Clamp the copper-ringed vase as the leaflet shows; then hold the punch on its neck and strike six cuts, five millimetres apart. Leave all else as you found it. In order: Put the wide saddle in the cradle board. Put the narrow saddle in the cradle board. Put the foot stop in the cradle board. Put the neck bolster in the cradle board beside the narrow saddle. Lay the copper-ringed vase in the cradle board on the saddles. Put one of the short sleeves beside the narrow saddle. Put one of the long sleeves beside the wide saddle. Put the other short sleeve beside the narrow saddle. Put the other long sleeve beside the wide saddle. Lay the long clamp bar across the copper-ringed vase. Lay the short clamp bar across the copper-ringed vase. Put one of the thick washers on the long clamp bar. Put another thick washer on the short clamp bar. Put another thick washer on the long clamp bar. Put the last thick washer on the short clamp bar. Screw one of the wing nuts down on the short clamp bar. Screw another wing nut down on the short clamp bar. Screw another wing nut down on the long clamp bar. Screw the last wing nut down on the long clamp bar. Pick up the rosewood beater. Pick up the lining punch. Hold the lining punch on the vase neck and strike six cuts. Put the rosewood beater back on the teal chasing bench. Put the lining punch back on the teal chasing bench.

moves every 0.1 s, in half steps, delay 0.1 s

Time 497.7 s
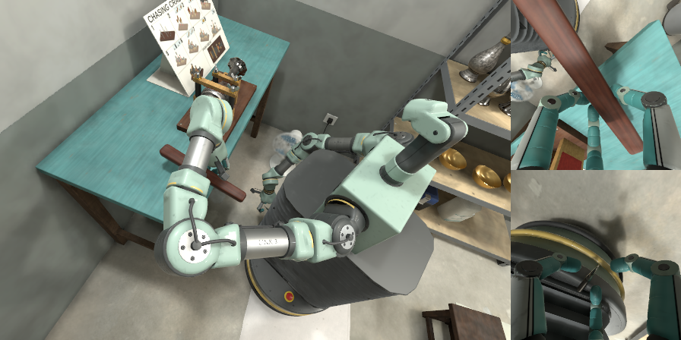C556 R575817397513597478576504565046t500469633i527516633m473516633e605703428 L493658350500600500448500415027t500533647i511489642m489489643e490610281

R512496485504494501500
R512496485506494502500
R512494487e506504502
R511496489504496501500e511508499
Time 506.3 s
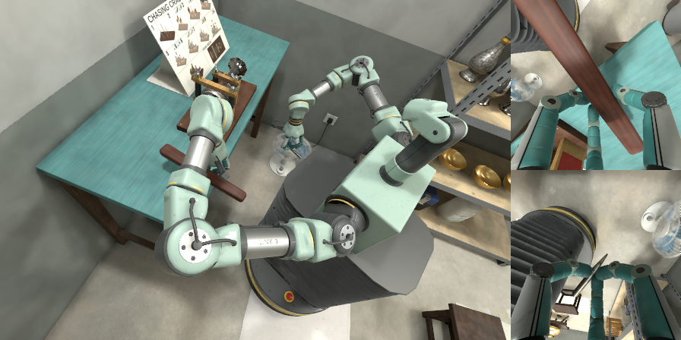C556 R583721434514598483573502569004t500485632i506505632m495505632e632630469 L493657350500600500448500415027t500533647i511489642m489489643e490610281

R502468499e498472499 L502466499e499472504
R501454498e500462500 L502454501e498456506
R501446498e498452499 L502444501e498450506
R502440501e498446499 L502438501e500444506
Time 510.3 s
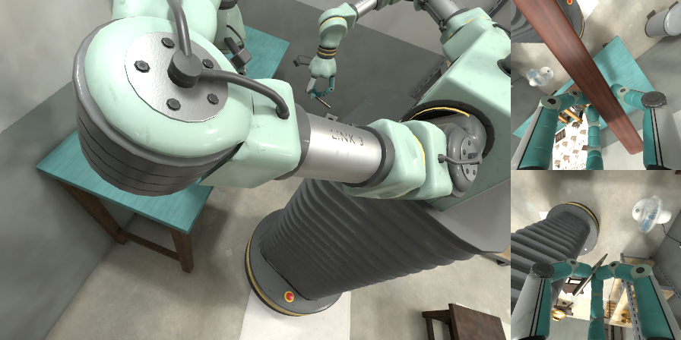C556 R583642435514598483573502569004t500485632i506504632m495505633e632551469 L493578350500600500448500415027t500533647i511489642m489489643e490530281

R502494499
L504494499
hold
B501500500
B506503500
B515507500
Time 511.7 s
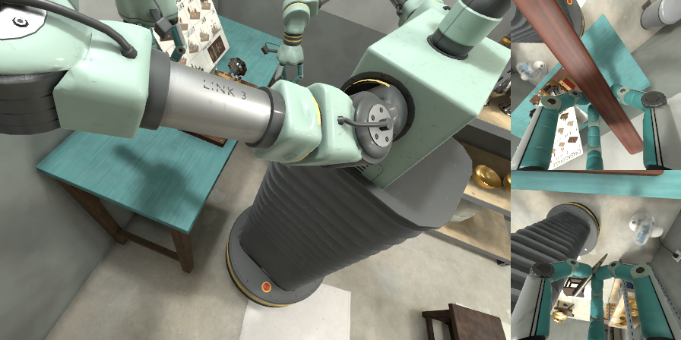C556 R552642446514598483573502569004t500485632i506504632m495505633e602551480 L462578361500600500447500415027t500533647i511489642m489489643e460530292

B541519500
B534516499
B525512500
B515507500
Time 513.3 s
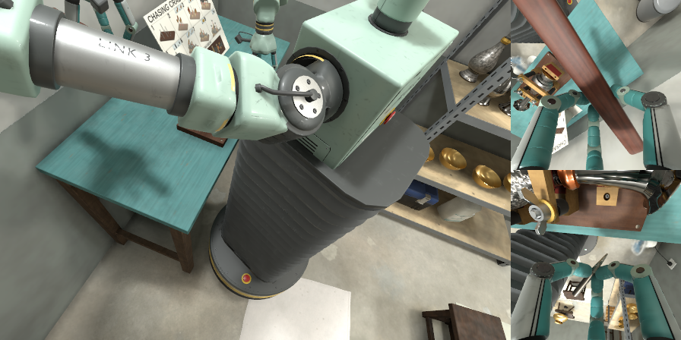C556 R531641453513598483573502568004t500485632i506504632m495505633e581551487 L441578369500600500447500415027t500533647i511489642m489489643e438530300

R502478501500498500500m509489490
R502454499
R502420499501494502500
R502398494502494501500
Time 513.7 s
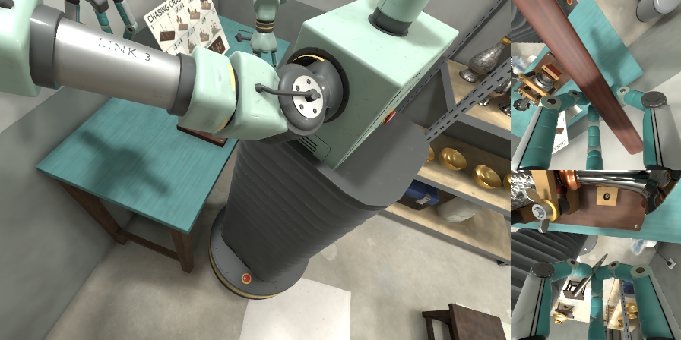C556 R531639453513598483573502569004t500485632i506504632m495505633e582549487 L441578369500600500447500415027t500533647i511489642m489489643e438530300

R491388481504490501500
R475394462504490501500
R453430435504488501500
R436470414501490502500
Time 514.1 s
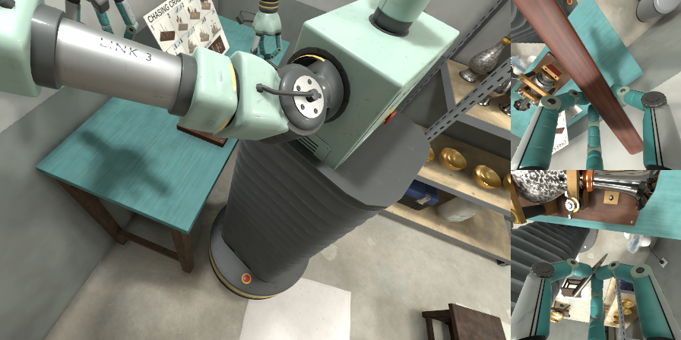C556 R530622451513598485569502572004t500485632i506504632m495505633e583538485 L441578369500600500447500415027t500533647i511489642m489489643e438530300

R427506401502490501500
R424524398501490502500
R426530399501490502500e374520451
R426532399501492502500
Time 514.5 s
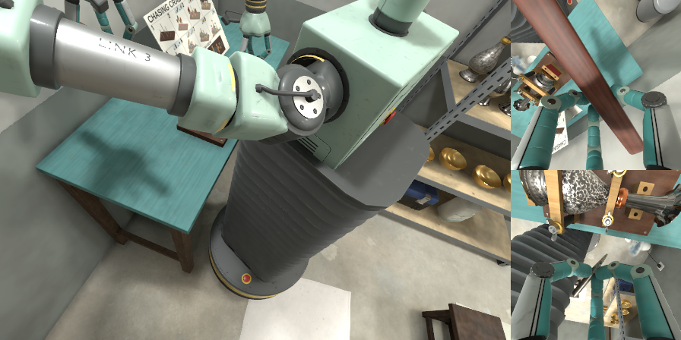C556 R518620436513598488565501576004t500485632i506504632m495505633e565537480 L441578369500600500447500415027t500533647i511489642m489489643e438530300

R428532398501492502500
R428532398501492502500
R428532399501490504500
R426532399501490504500
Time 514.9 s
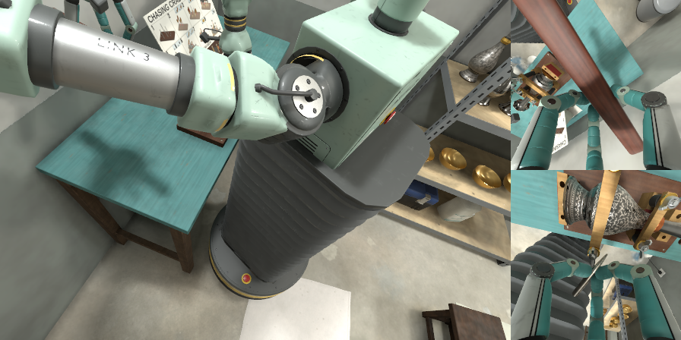C556 R505626419513599490561500580004t500485632i506504632m495505633e545541470 L441578369500600500447500415027t500533647i511489642m489489643e438530300

R426532399501492504500
R426530399501492504500
R428530399501492502500
R428532399501492502500
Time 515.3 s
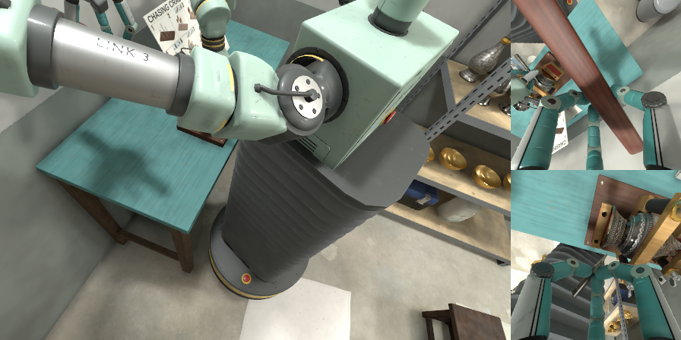C556 R492632402512599491556500583004t500485632i506504632m495505633e528547456 L441578369500600500447500415027t500533647i511489642m489489643e438530300

R428536399501490502500
R431542404503490505500
R440560417503490505500
R452582433503490505500
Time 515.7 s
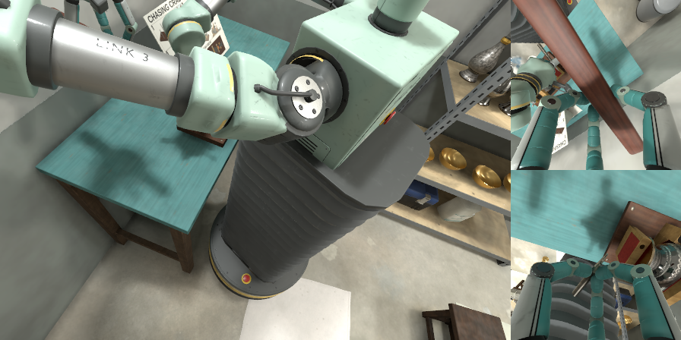C556 R479638385512599493552500586004t500485632i506504632m495505633e516553438 L441578369500600500447500415027t500533647i511489642m489489643e438530300

R470604457501490504500e478594436
R484616475501490504500e493610457
R496614491501492504500e505616474
R503606497501494504500e508608477
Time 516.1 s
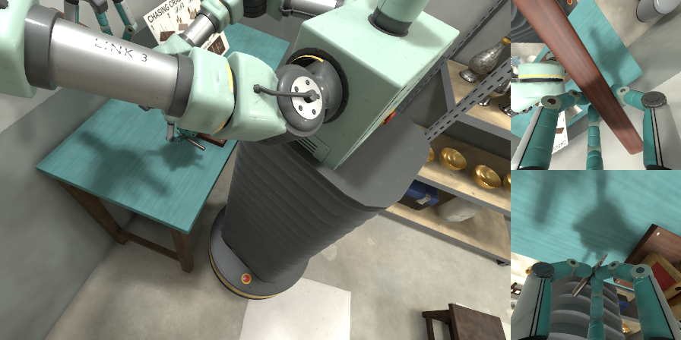C556 R472654376511599495547500588004t500485632i506504632m495505633e511567426 L441578369500600500447500415027t500533647i511489642m489489643e438530300

R506588502501496502500
R504572501e513568483
R504552501e511554484
R502538499e510546486
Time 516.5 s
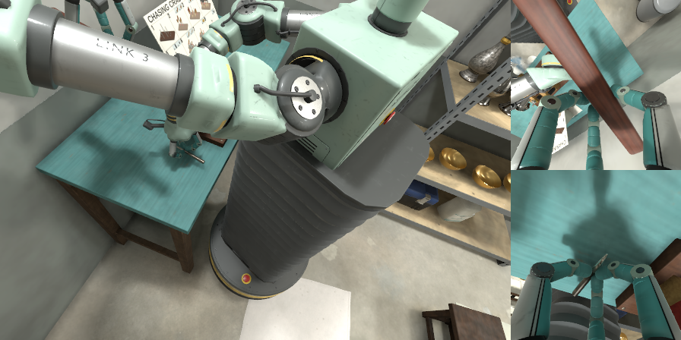C556 R472671376510599496544500590004t500485632i506504632m495505633e512582423 L441578369500600500447500415027t500533647i511489642m489489643e438530300

R504528501
R504522499
R504514501
hold
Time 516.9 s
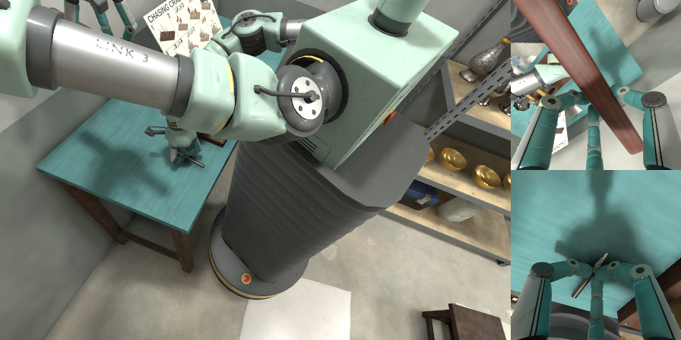C556 R472677376510599496544499590004t500485632i506504632m495505633e514589421 L441578369500600500447500415027t500533647i511489642m489489643e438530300

Rm511492490
hold
hold
Rt500505497i494496495m506496495
Rt500499500i500499500m500499500
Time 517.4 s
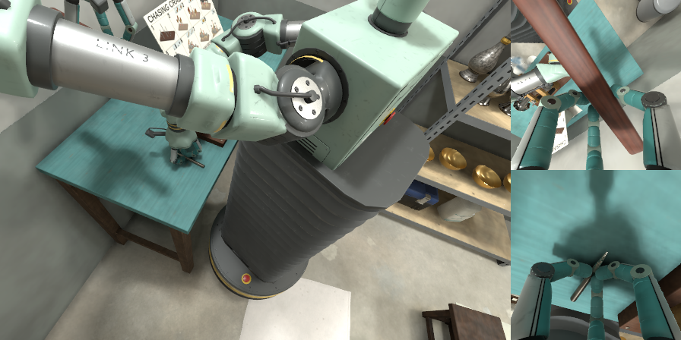C556 R472678376510599496544500590004t500485632i506505632m495505633e514589421 L441578369500600500447500415027t500533647i511489642m489489643e438530300

Rt500498500i501501500m499501500
R504498499t500497500i502501500m497501500
Rt500496500i503502500m497502500
Rt500492500i509505500m490505500
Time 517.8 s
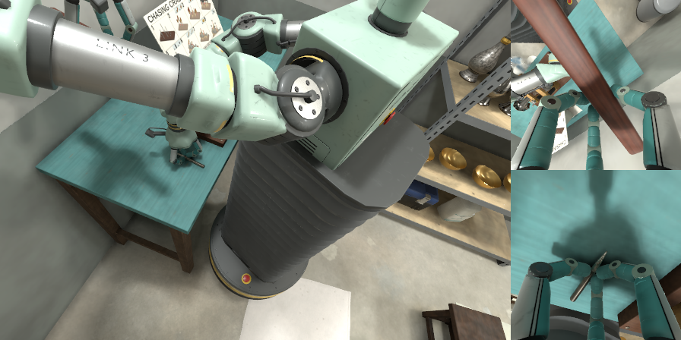C556 R472678376510599496544500590008t500483632i508505632m493506633e514589421 L441578369500600500447500415027t500533647i511489642m489489643e438530300

Rt500494500i510505500m489505500
Rt500498500
Rt500502500
hold
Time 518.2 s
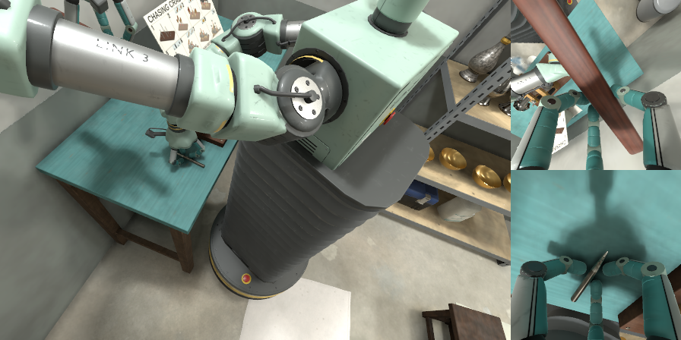C556 R472678376510599496544500590027t500477632i517510632m482511633e514589421 L441578369500600500447500415027t500533647i511489642m489489643e438530300

hold
hold
R502476501i501501501 L493496488
R502456501499504502500t500498501i503501501m499500500 L478496473
R504440499499520502500t500498500 L459496452
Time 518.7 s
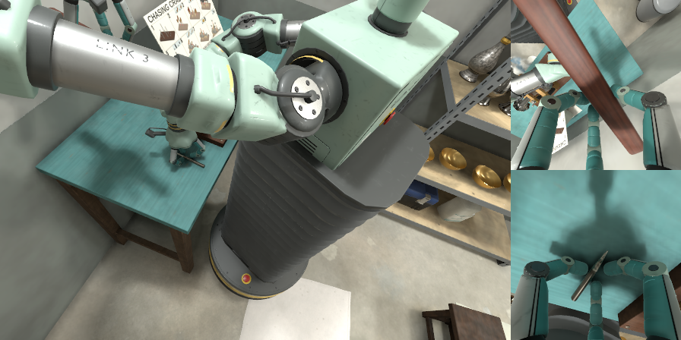C556 R472677376509599496544500590027t500479632i518511633m481511633e514589421 L440578368500600500447500415027t500533647i511489642m489489643e438530300

R507440498499542502500i501501500 L446496440
R507456498502566501500 L440494432
R507474496502584501500 L441496434
R509488496504592501500 L451494443
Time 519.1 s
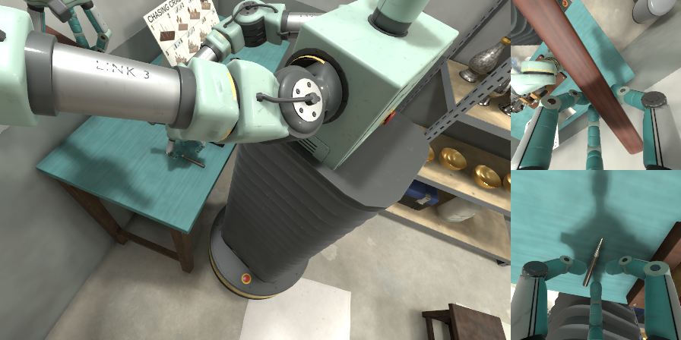C556 R472668375507600494565500576030t500477632i520512633m481511633e514584426 L431578358501600500447501415027t500533647i511489642m489489643e439532291

R511494497501596502500 L462496456
R509494496503596503500 L480496474
R509494496502598501500e514528510
R508494494502598501500e512530503 L501494498
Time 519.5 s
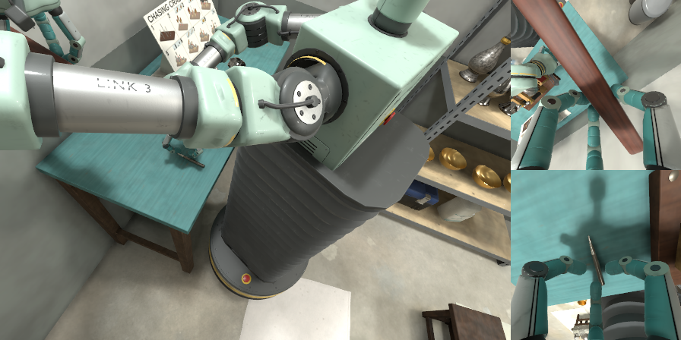C556 R473667375502600493595500530030t500477632i520512633m481511633e516586429 L424578351501600500447500415027t500533647i511489642m489489643e441535285

R510494494502598501500e510530501
R510494494504598499500e509526498
R508494494504596499500
R508494494504598499500
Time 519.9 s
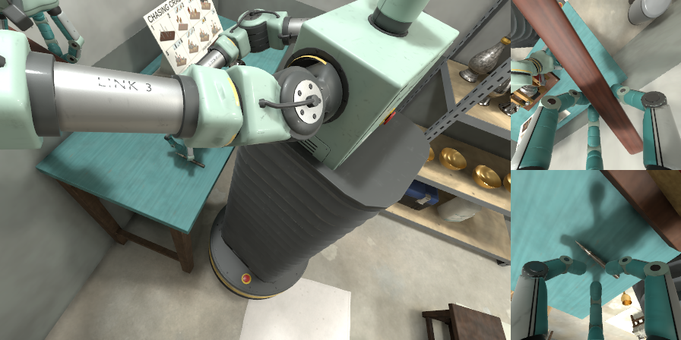C556 R474667374499600494596500474030t500477632i520512633m481511633e518590430 L424578351500600500447500415027t500533647i511489642m489489643e441534285

R508494494502596499500
R508494494502598499500
R508494494502598499500
R508494494502598499500
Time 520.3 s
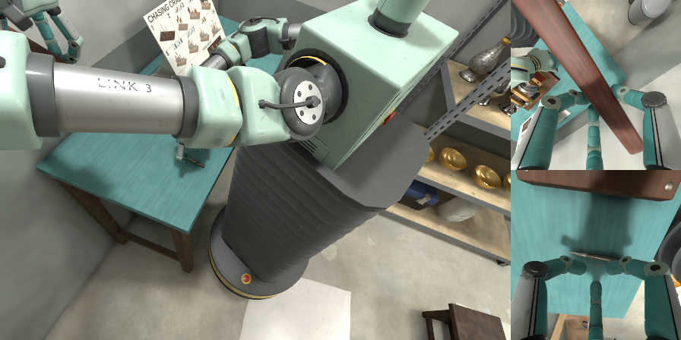C556 R474666373498600497567500426030t500477632i520512633m481511633e519595429 L424578351500600500447500415027t500533647i511489642m489489643e441534285

R508492494501598496500
R508492494501598496500e501510488
R508494494501596496500e497502489
R507494496501592498500e494496490
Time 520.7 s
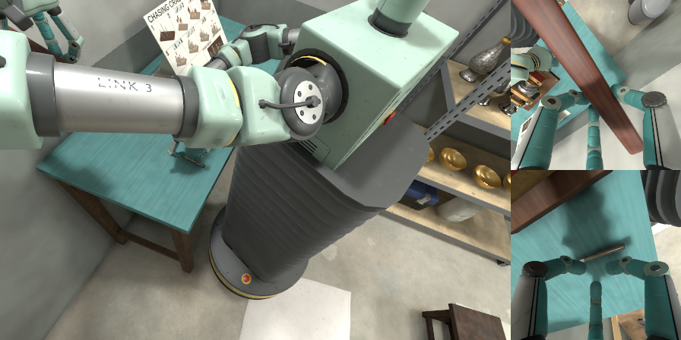C556 R475666372499600499516500401030t500477632i520512633m481511633e520598427 L424578351500600500447500415027t500533647i511489642m489489643e441534285

R507494496501586498500
R507494498501574498500
R507496498501556498500
R504496499500534500500
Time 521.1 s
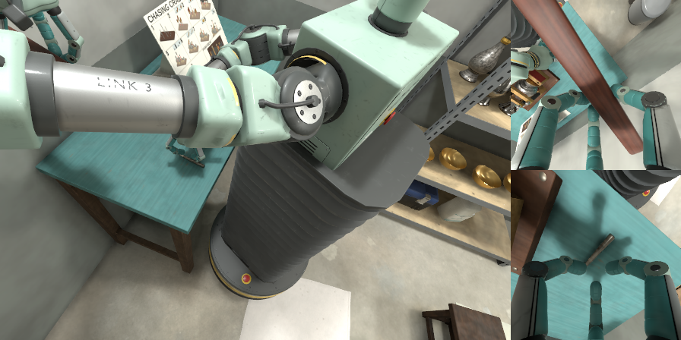C556 R476665371500600500468500405030t500477632i520512633m481511633e520598426 L424578351500600500447500415027t500533647i511489642m489489643e441534285

hold
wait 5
L506494502
hold
hold
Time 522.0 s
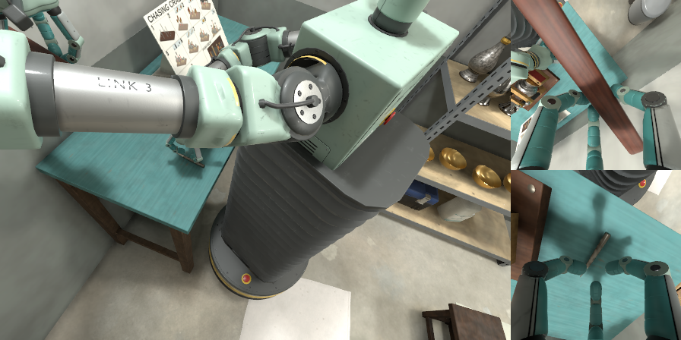C556 R476665371500600500458500409030t500477632i520512633m481511633e520600426 L424578351500600500447500415027t500533647i511489642m489489643e441534285

hold
R504512499500502500500
R506528500500504500500e504512493
R508546500e505516491
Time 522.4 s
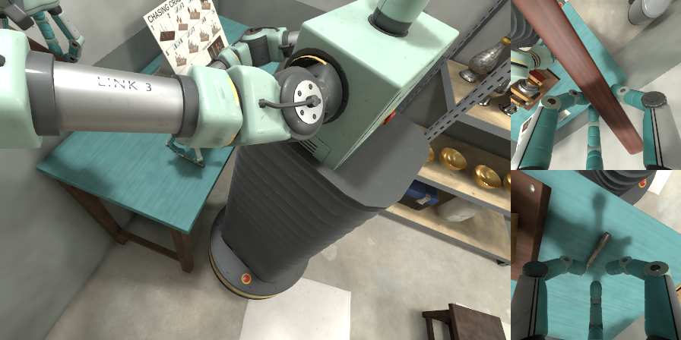C556 R476666371500600500458500409030t500477632i520512633m481511633e520600426 L424578351500600500447500415027t500533647i511489642m489489643e441534285

R506552500e505518489
R504548499
R504540499
R504530501
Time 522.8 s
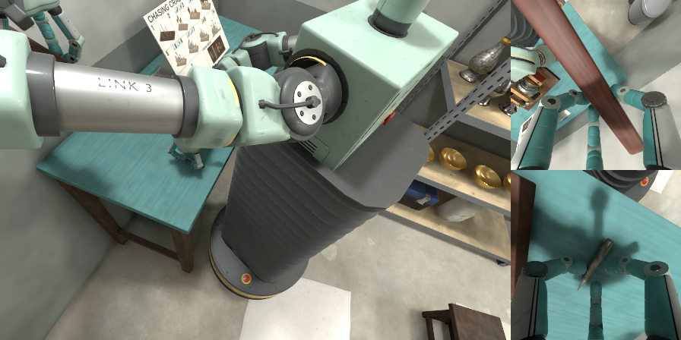C556 R477675371500600500457500410030t500477632i520512633m481511633e521603424 L424578351500600500447500415027t500533647i511489642m489489643e441534285

R504524501
hold
hold
R502500501500502500500
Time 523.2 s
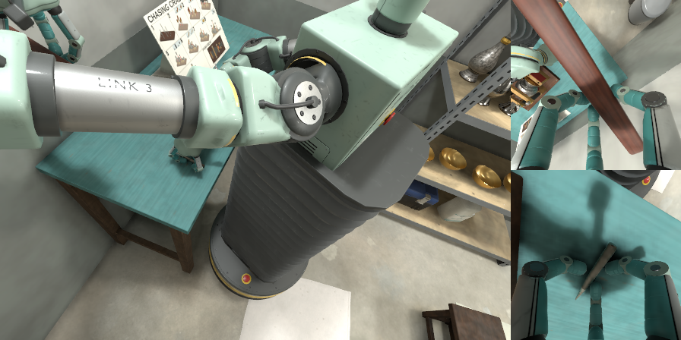C556 R477679371500600500457500410030t500477632i520512633m481511633e522606423 L424578351500600500447500415027t500533647i511489642m489489643e441534285

Rt500505500i496497500m504497500
hold
Rt500505500i496497500m504498500
R504498499t500504500i496498500m504498500
Ri496498500m504498500
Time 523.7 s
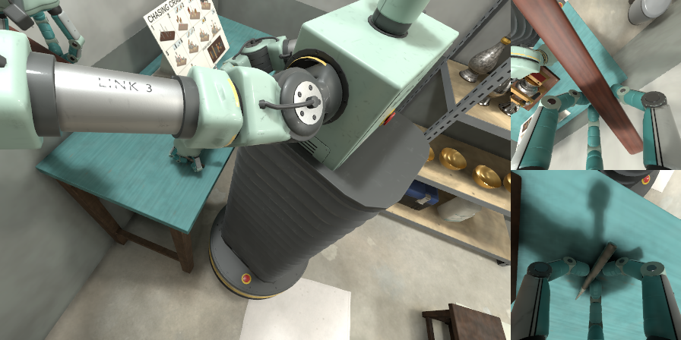C556 R476679371500600500456500410021t500482632i516509632m484509632e522606423 L424578351500600500447500415027t500533647i511489642m489489643e441534285

Rt500503500i496498500m504498500
Rt500499500i496497500m500500501
Rt500498500i496497500m499500500
Ri496497500
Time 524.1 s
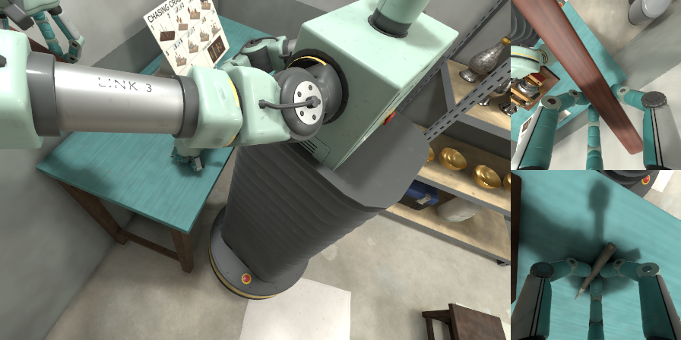C556 R477679371500600500456500410014t500484633i512508633m488508633e522606423 L424578351500600500447500415027t500533647i511489642m489489643e441534285

Rt500501500i500499500m501500500
Rt500504498i499499498m504498498
Rt500506497i496497496m506496496
Rt500506497i494496496m507496496
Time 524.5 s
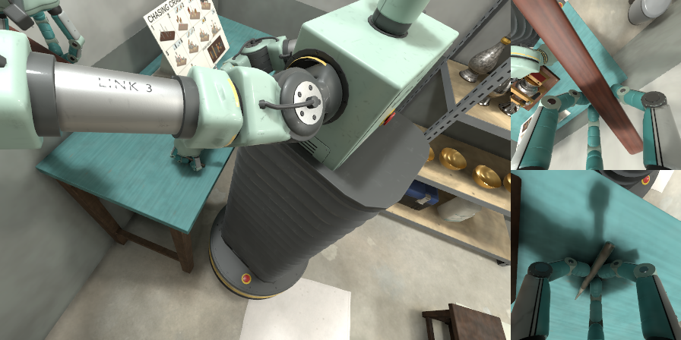C556 R477679371500600500456500410013t500483632i510506632m488507632e522606423 L424578351500600500447500415027t500533647i511489642m489489643e441534285

Ri495496496m505496497
Rt500506497i496496497
hold
Ri496496497m503496497
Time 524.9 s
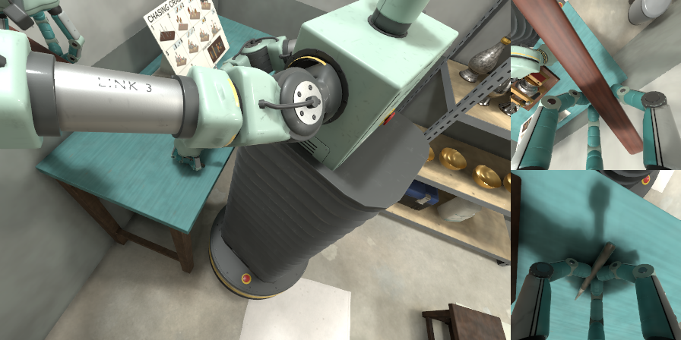C556 R477679371500600500456500410008t500484632i507506631m492506630e522606423 L424578351500600500447500415027t500533647i511489642m489489643e441534285

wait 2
Rt500505498i498497498m502497498
Rt500502499i502499500m498499500
Rt500499500i507502501m494502501
Rt500497501i509503502m492503502
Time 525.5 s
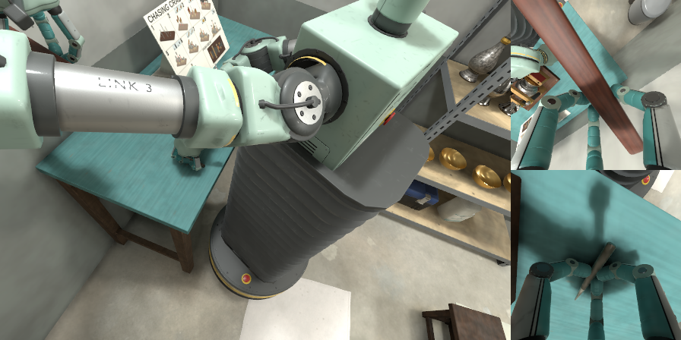C556 R477679371500600500456500410008t500484632i507506631m492506631e522606423 L424578351500600500447500415027t500533647i511489642m489489643e441534285

Ri509503502m492503502
Ri507502502
Ri502501501m498501501
hold
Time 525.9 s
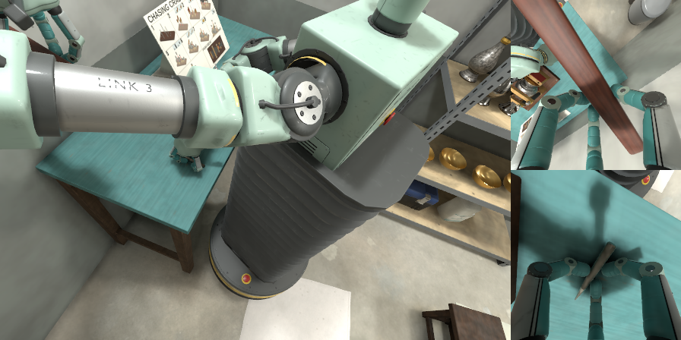C556 R477679371500600500456500410021t500482633i516509632m484509632e522606423 L424578351500600500447500415027t500533647i511489642m489489643e441534285

Rt500499500m501500500
Rt500499500
Rm501499500
R504494501
Rt500501500
R502492501
hold
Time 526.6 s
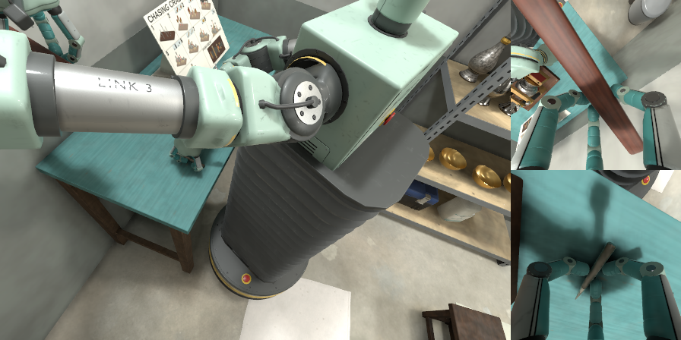C556 R477678371500600500456500410021t500481633i517510633m484509633e522606423 L424578351500600500447500415027t500533647i511489642m489489643e441534285

R502496501i500500499
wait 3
Rt500504500i497498500m504498500
Rt500505500i496498500
Rm504498500
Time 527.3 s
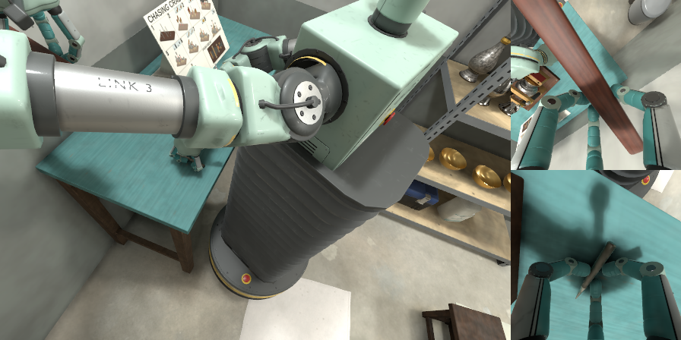C556 R477678371500600500456500410017t500484633i515509632m486508633e522606423 L424578351500600500447500415027t500533647i511489642m489489643e441534285

Rt500499500i496498500m505497500
Ri496497500
Ri496497500m505497499
Ri496497500m505496499
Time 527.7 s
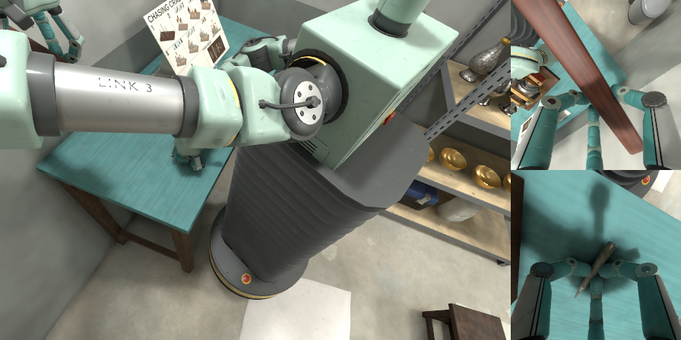C556 R477678371500600500456500410012t500483633i511507633m490506633e522605423 L424578351500600500447500415027t500533647i511489642m489489643e441534285

Ri496497500
Ri495497500m504497500
Ri495497499m504497499
Rt500503499i498498498m502498498
Rt500506496i495496494m506496494
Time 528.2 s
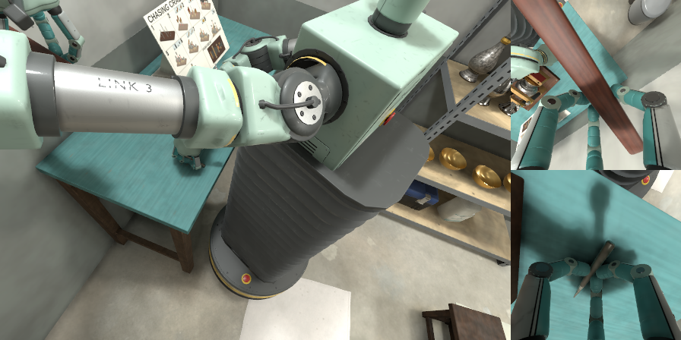C556 R477678371500600500456500410007t500482633i507505634m494504634e522605423 L424578351500600500447500415027t500533647i511489642m489489643e441534285

Rt500509494i491494491m509494491
Rt500508495
Rt500506497i493496494m507495494
hold
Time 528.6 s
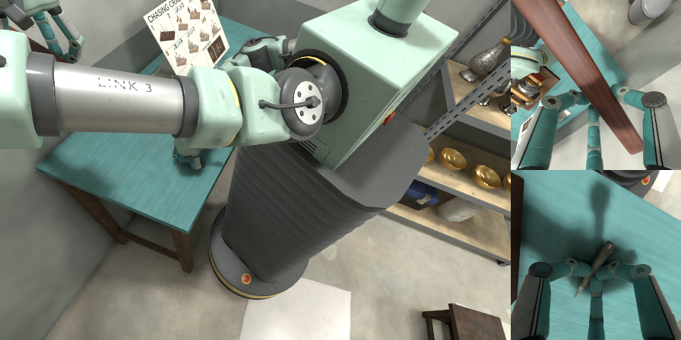C556 R477678371500600500456500410005t500483632i506505632m494505633e522606423 L424578351500600500447500415027t500533647i511489642m489489643e441534285

hold
R502474499t500504498i497497497m504496496
R502448499
R502414501
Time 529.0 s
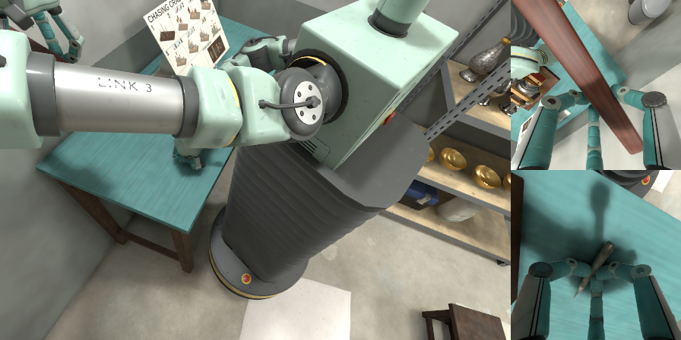C556 R477678371500600500456500410006t500483632i506505632m494505633e522605423 L424578351500600500447500415027t500533647i511489642m489489643e441534285

R504392501500502500500
R508376510500504500500
R514372525500506500500
R525386552500508500500
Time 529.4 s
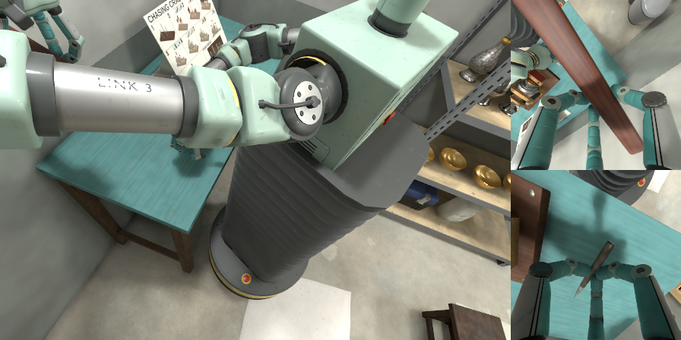C556 R477662371500600500455500411006t500483632i507505632m494505633e519596428 L424578351500600500447500415027t500533647i511489642m489489643e441534285

R536406580500508500500
R545424601500508500500
R550434613500508500500
R551438616
